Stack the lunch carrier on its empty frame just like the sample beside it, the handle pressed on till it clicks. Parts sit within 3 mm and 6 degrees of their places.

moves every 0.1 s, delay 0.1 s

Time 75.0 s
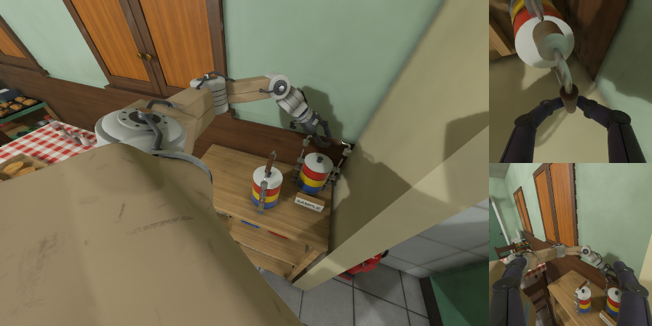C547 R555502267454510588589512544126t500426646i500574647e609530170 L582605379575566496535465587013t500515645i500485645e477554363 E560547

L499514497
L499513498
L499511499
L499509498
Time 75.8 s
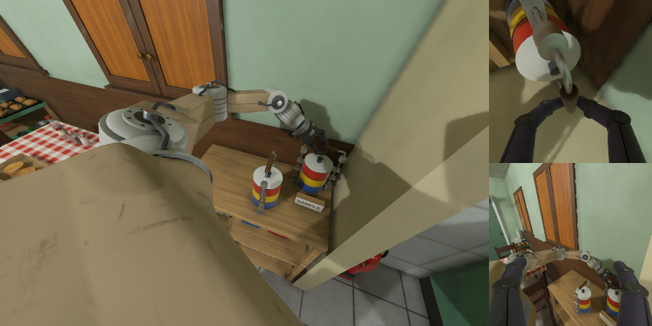C547 R555502267454510588589512544126t500426646i500574647e609530170 L582616379576565499535462586013t500515645i500485645e477558362 E560547

hold
L499498498t500479490i500531484
Lt500493497i500512496
Lt500501500i500499500
Lt500503500i500497500
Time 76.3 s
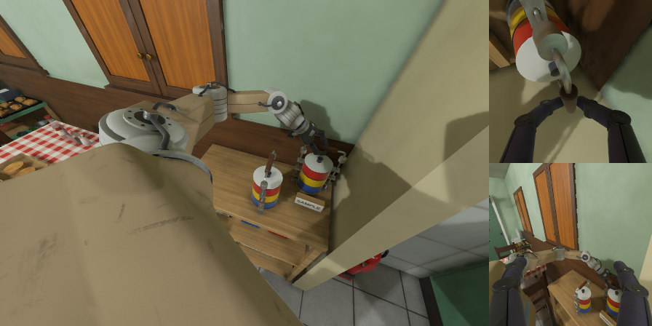C547 R555502267454510588589512544126t500426646i500574647e609530170 L582616379576565499534462586014t500515645i500485646e477559362 E560547

Lt500503500
hold
Lt500501500
L499497498498498500500t500499500
L499496498495496500500t500499500
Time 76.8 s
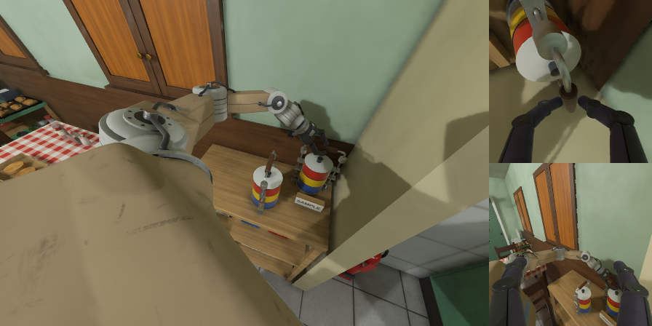C547 R555502267454510588589512544126t500426646i500574647e609530170 L582616379576565499534462586021t500519645i500482646e477559362 E560547

L499496499491494501500
L499496499488493501500
L500496499487492501500
L499497499486491501500
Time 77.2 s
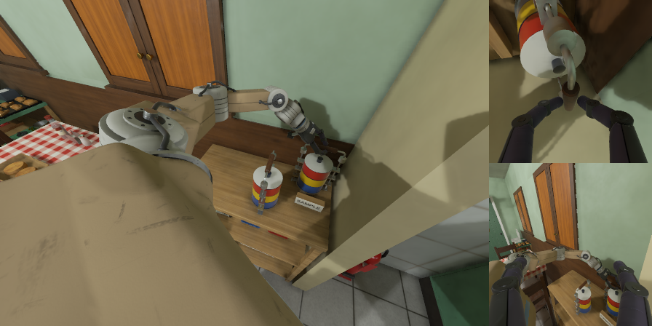C547 R555502267454510588589512544126t500426646i500574647e609530170 L582615379575566497528473592020t500518645i500482646e477559362 E560547

L499496499486492501500
L499496499487492501500
L499495498489494500500t500502500i500499500
L499496498492496500500t500503501i500498501
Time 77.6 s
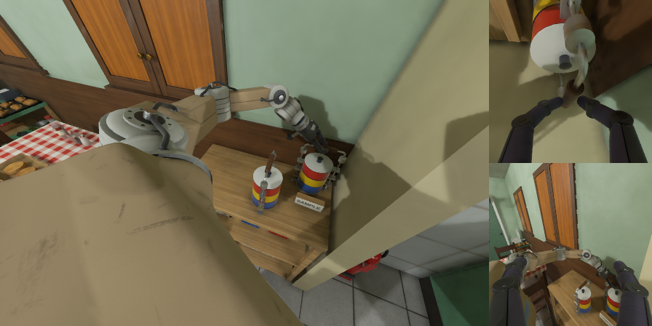C547 R555502267454510588589512544126t500426646i500574647e609530170 L582614379575566493516493598020t500518645i500481646e479559361 E560547

Lt500503501
L500497499499499500500i500498501
L499498498
Lt500501500i500499500
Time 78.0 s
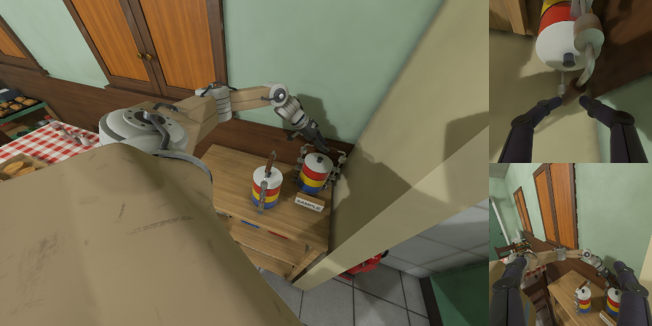C547 R555502267454510588589512544126t500426646i500574647e609530170 L582613379575565491512500599025t500521646i500480647e479559361 E560547

hold
Lt500495500i500506499
Lt500496500i500506500
Lt500496500
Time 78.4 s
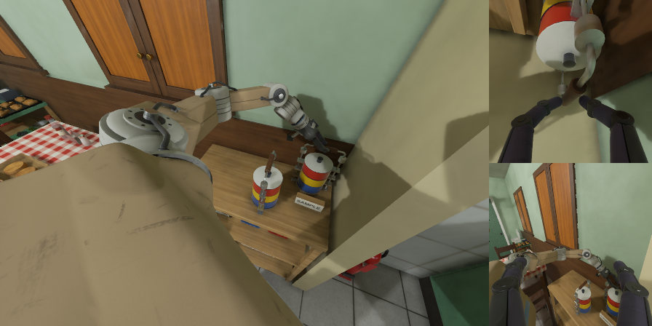C547 R555502267454510588589512544126t500426646i500574647e609530170 L582613379575565491512500599021t500519646i500482647e479559361 E560547

Lt500496500i500505500
Lt500496500
Lt500496498i500509496
Lt500496498i500509496
L500501499t500493498i500512496
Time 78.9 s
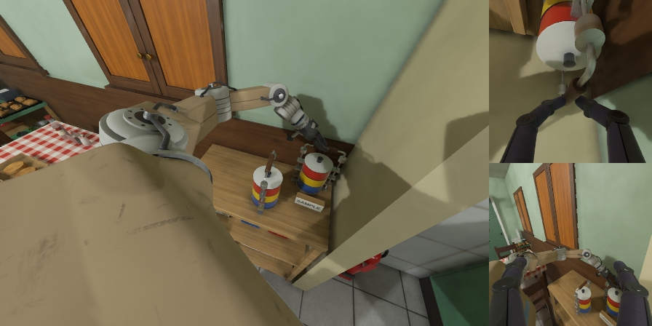C547 R555502267454510588589512544126t500426646i500574647e609530170 L582613379575565491512500599012t500515645i500487646e479559361 E560547

L499504499501500500500t500495499i500508498
L499507499
L499509499
L499509499t500495498i500509497
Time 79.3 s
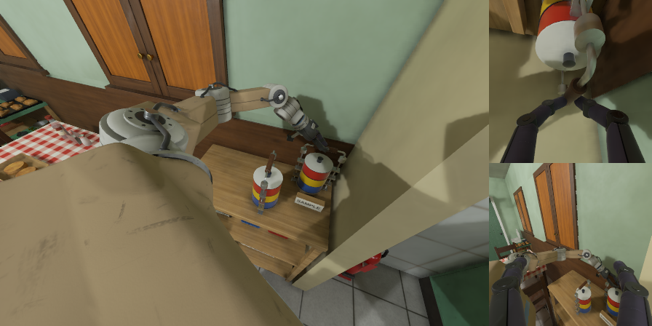C547 R555502267454510588589512544126t500426646i500574647e610530171 L582614380576564491512499599010t500514645i500487646e480560362 E560547

Lt500494498i500511497
Li500512496
Lt500492497i500514495
Li500515495
L499510499t500491497i500516494
L499512499t500490496i500517493
Lt500489495i500519492
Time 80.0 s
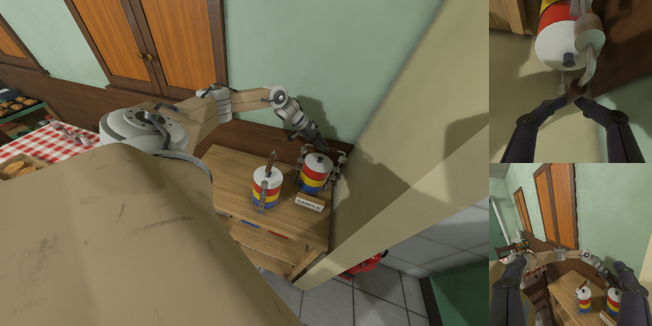C547 R556502268454510588589512544126t500426646i500574647e610531171 L583614380576564491512499599010t500514645i500487646e480560362 E560547

L499511499
Lt500488495i500521491
Lt500487495i500522491
Lt500490496i500517493
L499507499t500497499i500506498
L499503499t500501500i500499500
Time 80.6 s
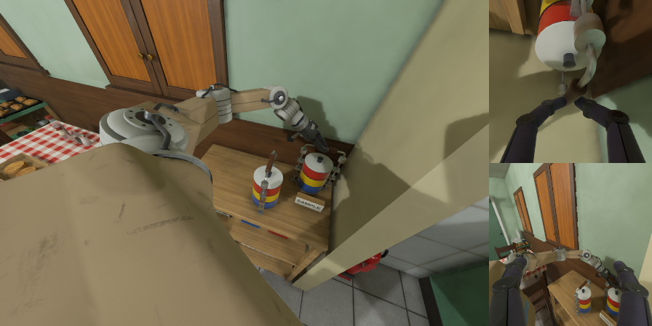C547 R556502268454510588589512544126t500426646i500574647e610531171 L583614380576564491513499599010t500513645i500487645e481560362 E560547

Lt500503500i500497500
L498504499t500504500i500496500
L498503499
L499501498
